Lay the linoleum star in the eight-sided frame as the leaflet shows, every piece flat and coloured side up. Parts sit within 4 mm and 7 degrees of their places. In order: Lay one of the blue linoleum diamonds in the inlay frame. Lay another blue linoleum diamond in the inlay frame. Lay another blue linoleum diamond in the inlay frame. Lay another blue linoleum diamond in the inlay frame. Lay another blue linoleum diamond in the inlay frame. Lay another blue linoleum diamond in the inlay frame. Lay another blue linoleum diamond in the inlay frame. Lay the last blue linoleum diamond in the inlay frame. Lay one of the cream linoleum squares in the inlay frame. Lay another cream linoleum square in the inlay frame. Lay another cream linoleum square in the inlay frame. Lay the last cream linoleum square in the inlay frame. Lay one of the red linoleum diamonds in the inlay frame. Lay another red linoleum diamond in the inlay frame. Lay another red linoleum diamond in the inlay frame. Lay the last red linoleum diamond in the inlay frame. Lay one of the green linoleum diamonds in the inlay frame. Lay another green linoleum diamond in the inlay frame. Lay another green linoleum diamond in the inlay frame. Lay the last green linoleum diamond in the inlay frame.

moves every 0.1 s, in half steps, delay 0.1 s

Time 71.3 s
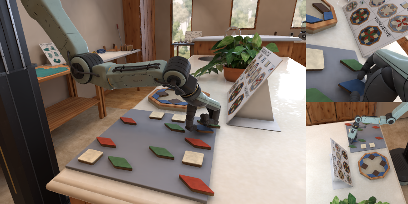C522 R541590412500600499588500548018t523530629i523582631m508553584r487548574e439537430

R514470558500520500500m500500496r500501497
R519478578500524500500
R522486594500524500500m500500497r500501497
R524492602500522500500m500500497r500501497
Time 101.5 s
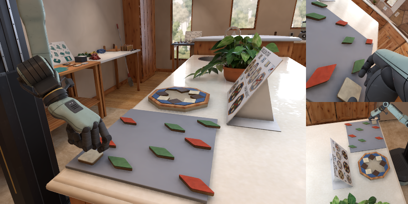C522 R451586375501600500593500462034t521520634i521593636m508552589r486548579e386556455

R500526504t500503500i500497500
R499522502t500501498i500499498
R500516500i500500499
R500510500
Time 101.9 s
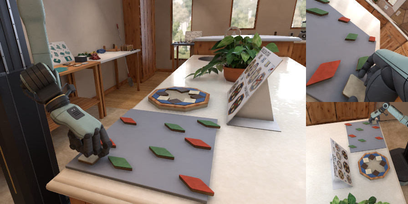C522 R451592376500600500593500462031t521521633i521591634m508552589r486548579e385556457

R500504500
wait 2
Rt500501500
Rt500503500i500497500m500500499r500500499
Rt500501498i500499498m500500501r500500501
Rt500501500i500499500m500500501r500500501
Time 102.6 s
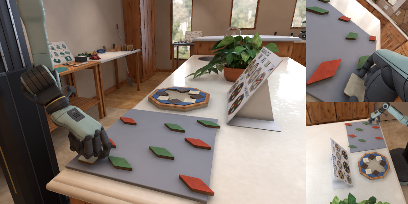C522 R451593376500600500593500462030t521522632i521590634m508552589r486548579e385556458

R500502500t500503500i500497500m500500498r500500499
R500504500t501504499i501496499m500499496r500500496
R500504500t501503499i501497499
Rm500500496r500500496
R500498500r500500497
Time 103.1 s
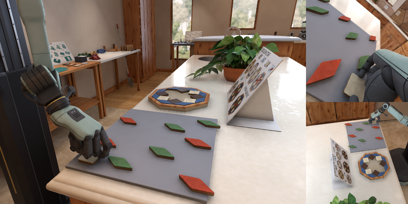C522 R451593376500600500593500462029t521523631i522589633m508551586r486548576e385556458

R499486502m500500497r500501497
R504474509m500501497
R511468522t500504499i500497499r500501498
R520470543i500496499m500501497r500501498
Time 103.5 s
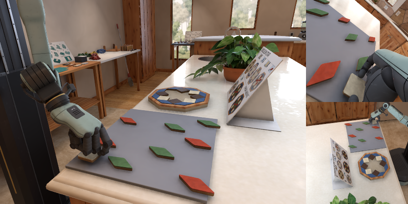C522 R451590377500600500593500462029t522523631i522589633m508552582r486549573e385556458

R530474562t500505499m500501497r500501497
R538482577i500495498m500500497r500501497
R543488589m500500497r500501497
R543494594500498500500i501495498
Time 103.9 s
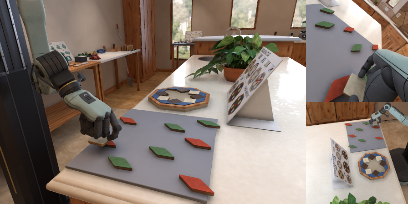C522 R457584389500600500593500462029t522523631i522589633m508554579r486551570e381556462

R541500588m500501498
R540502585
R541500584
R539500583503498499500
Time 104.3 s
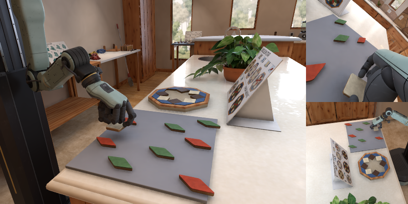C522 R468584412499600499593500463030t522523631i522589632m508554576r486551568e371555465

R539500583
R539500583501498498500
R539500583
R541500584
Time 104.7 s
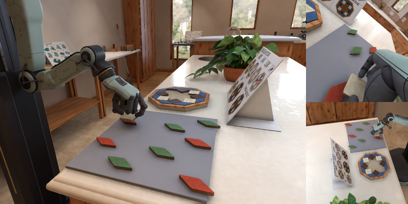C522 R475584428499600499593500464030t522523631i522589632m508554576r486551568e369555461

R544500587
R543500592503498499500
R545500593
R544500595
